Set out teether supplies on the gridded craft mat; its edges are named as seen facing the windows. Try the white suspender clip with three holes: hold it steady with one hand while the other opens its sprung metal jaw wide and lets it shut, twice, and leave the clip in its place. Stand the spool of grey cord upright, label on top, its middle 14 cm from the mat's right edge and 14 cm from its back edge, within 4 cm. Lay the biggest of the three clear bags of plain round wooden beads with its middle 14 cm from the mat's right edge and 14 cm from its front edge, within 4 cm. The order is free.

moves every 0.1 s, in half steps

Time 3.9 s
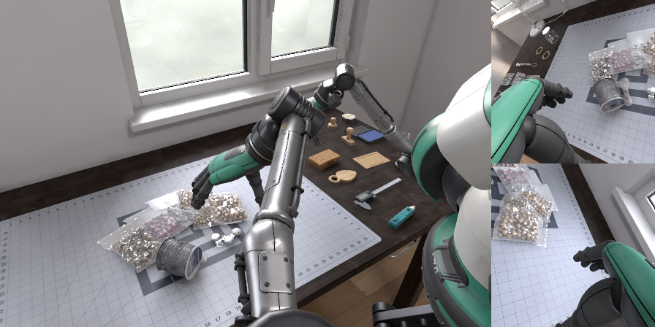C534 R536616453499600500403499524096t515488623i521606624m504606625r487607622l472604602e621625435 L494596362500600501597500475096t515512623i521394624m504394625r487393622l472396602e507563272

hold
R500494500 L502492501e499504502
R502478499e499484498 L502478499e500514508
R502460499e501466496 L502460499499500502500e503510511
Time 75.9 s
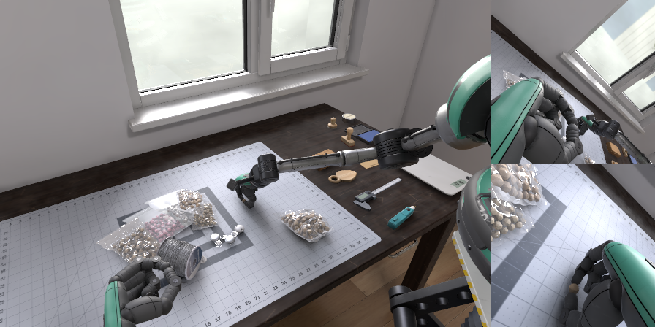C534 R496668442500600500449500586004t518532606i518560608m506543569r491541561l479540556e595607424 L472598326562508578578500438000t517460605i520449607m507456568r490459560l478460555e539605245

Rm500500497l501501498
Rm500500497r499501497l500500498
Rm500500497l500500498
Rm500501498
Rr500501499l500501499
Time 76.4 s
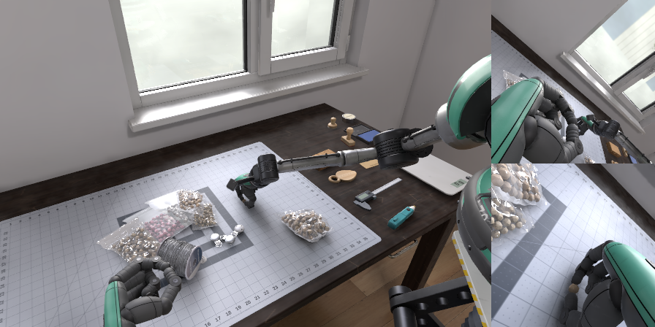C534 R496668442500600500449500586004t518532606i518560608m506543565r490541558l479540553e595607424 L472598326562508578579500438000t517460605i520449607m507456568r490459560l478460555e539605245

Rl500501499
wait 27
R500496500
R500494500
R500488500
R500484500
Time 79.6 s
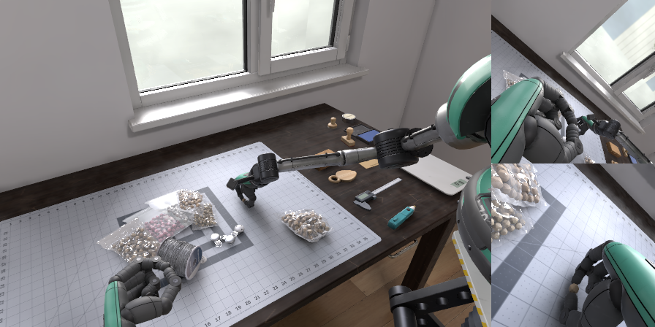C534 R496667442500600500449500586005t518532606i518560608m506544565r490542557l478541552e595607424 L472598326562508578578500438000t517460605i520449607m507456568r490459560l478460555e539605245

R500476500
R500470500
R500462500
R499458502
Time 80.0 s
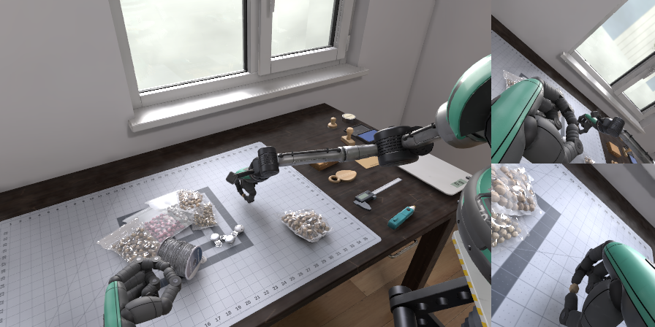C534 R496661442500600500449500586005t518532606i518560608m506544565r490542557l478541552e595606426 L472598326562508578578500438000t517460605i520449607m507456568r490459560l478460555e539605245

R499462502
R500474500
R501486498
hold
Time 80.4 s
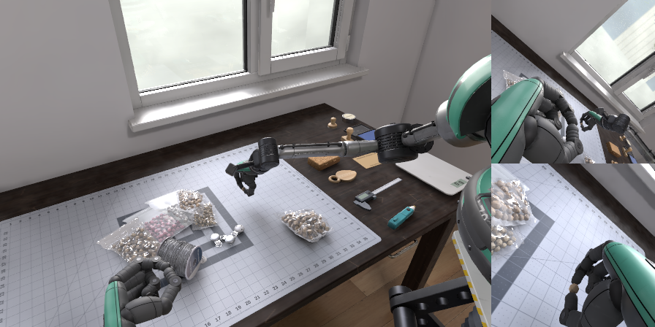C534 R496656442500600500449500586005t518532606i518560608m506544565r490542557l478541552e595605427 L472598326562508578578500438000t517460605i520449607m507456568r490459560l478460555e539605245

hold
hold
R512496495
R525490487
R546480472
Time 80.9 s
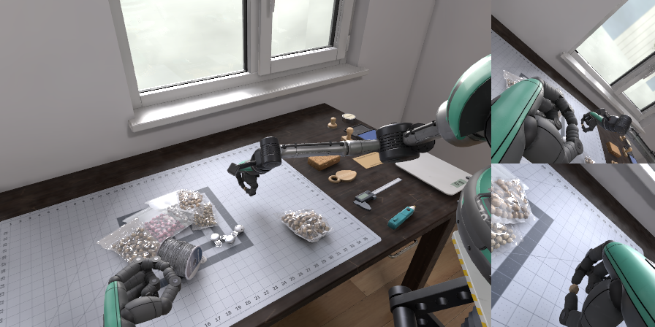C534 R498654441500600500449500586005t518532606i518560608m506544565r490542557l478541552e597605428 L472598326562508578578500438000t517460605i520449607m507456568r490459560l478460555e539605245

R562474461e552490522
R577474455e561484525
R584478451e564482522
R588484445e566482518
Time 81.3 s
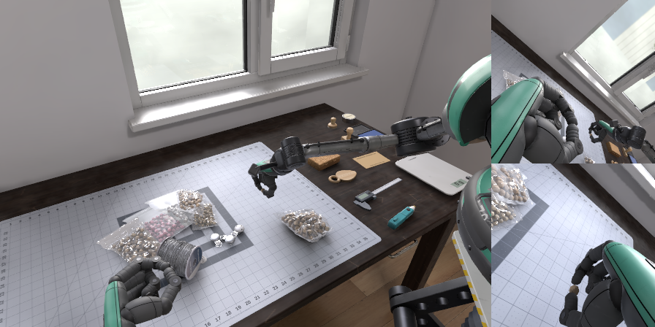C534 R510650434499600500449499586005t518533606i518560608m506544565r490542557l478541552e610602432 L472598326562508578578500438000t517460605i520449607m507456568r490459560l478460555e539605245

R590492444e564480516
R590498444e562478515
R590500446e559474514
R585504449e551472511
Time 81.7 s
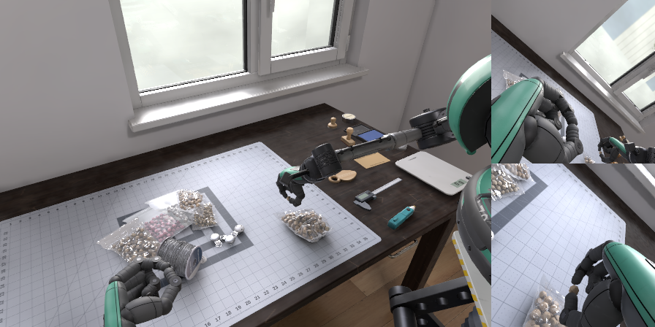C534 R531649421499600500448499586005t518533606i518560608m506544565r490542557l478541552e623597435 L472598326562508578578500438000t517460605i520449607m507456568r490459560l478460555e539606245

R577508455
R559516466
R539520476t500504499
R519520487
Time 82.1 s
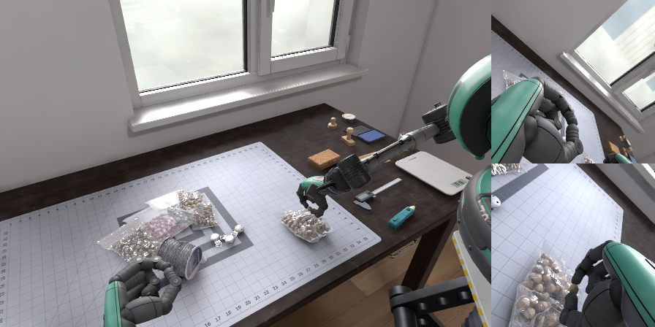C534 R543651414500600500449500586005t518533606i518560608m506544565r490542557l478541552e630594436 L472598326562509578578500438000t517460605i520449607m507456568r490459560l478460555e539605245

R507516496
Rt500502499i500497498m500499509r500498508l501498507
Rt501504498i501495497m500499506r500499506l501498505
R500500500t500504498m500500502r500500502l500499502
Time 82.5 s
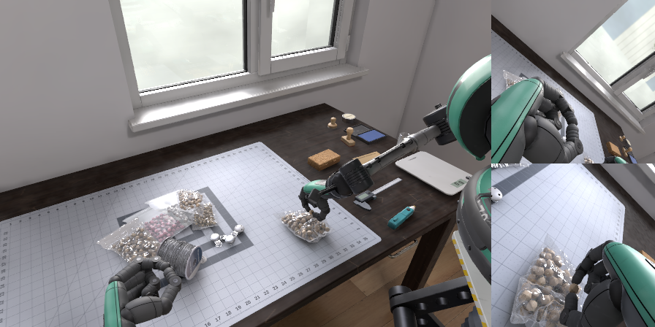C534 R544654414500600500449500586004t517533606i518561608m506543571r490540563l479539557e630594436 L472598326562508578578500438000t517460605i520449607m507456568r490459560l478460555e539605245

Rm500500497r500500497l500500498
Ri501495498r500500497
Rm500500497r500500497l501501498
Rl501501498
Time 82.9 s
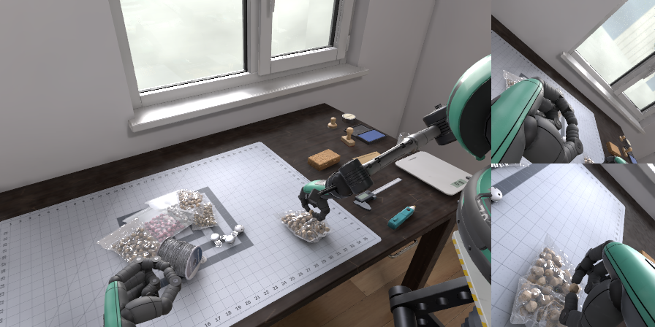C534 R544654414500600500449500586004t518533606i518561608m506543567r490541559l479540554e630594436 L472598326562508578578500438000t517460605i520449607m507456568r490459560l478460555e539605245

Rm500501498r500501498
Rm500501498l500501498
Rr500501499
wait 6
R500504500
R500508500
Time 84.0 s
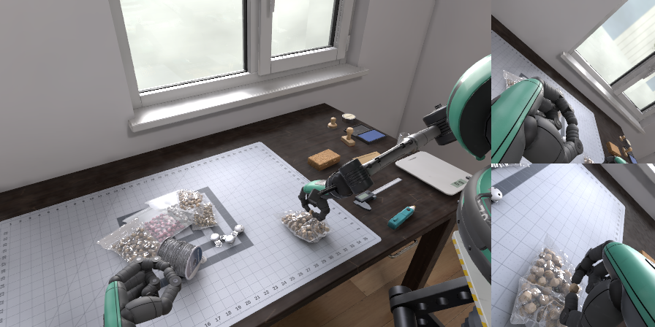C534 R544654414500600500449500586005t517533606i518561608m506544564r490542558l479541552e630594436 L472598326562508578578500438000t517460605i520449607m507456568r490459560l478460555e539605245

R499514502
R499518502
R499522502
R499520502
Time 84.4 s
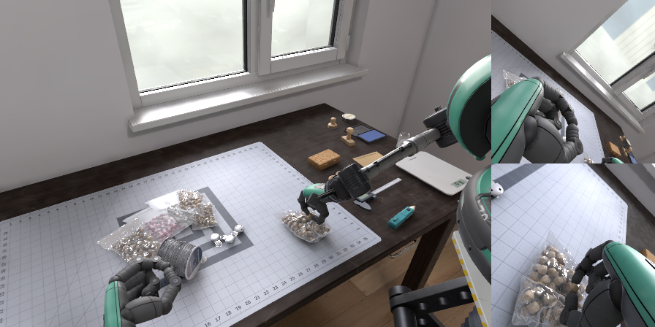C534 R544657414500600500449500586005t517533606i518561608m506544564r490542558l479541552e630596435 L472598326562509578579500438000t517460605i520449607m507456568r490459560l478460555e539605245

R499516502
R499512502
hold
hold
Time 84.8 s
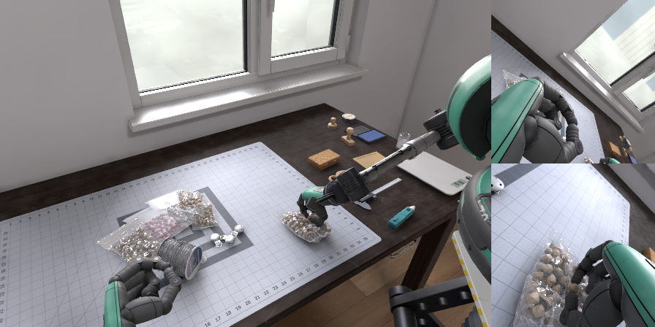C534 R543660414500600500449500586005t517533606i518561608m506544564r490542558l479541552e631597434 L472598326562508578579500438000t517460605i520449607m507456568r490459560l478460555e539605245

hold
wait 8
Rt500502499i500497498m500500502r500500501l501500501
Rt500498500i499502499m500500506r500499504l501498503
Rt500496500i499505499m500498508r500497505l500499505
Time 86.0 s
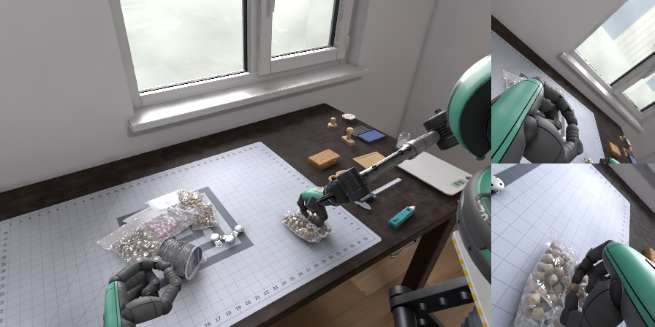C534 R543660414500600500449500586005t517533606i518561608m506544567r490542559l479541553e631597434 L472598326562508578579500438000t517460605i520449607m507456568r490459560l478460555e539605245

Rt500495501m500498505r500499506l500499503
Rm500499504l500500502
Rt500499500r500501503l500500502
R500498500m500501502
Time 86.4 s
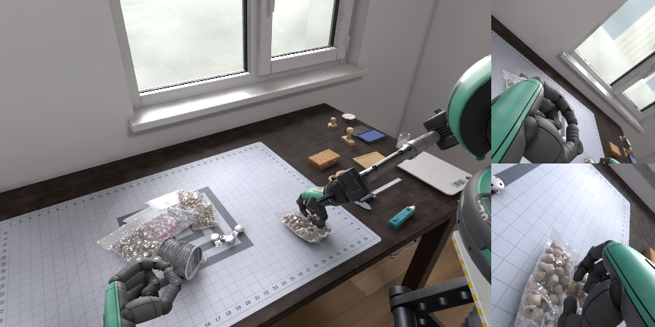C534 R543660414500600500449500586011t517528607i517566607m506542573r491540564l479540557e631597434 L472598326562508578578500438000t517460605i520449607m507456568r490459560l478460555e539605245

R500494500l500500502
R500486500
R501478498
R500468500l500499501
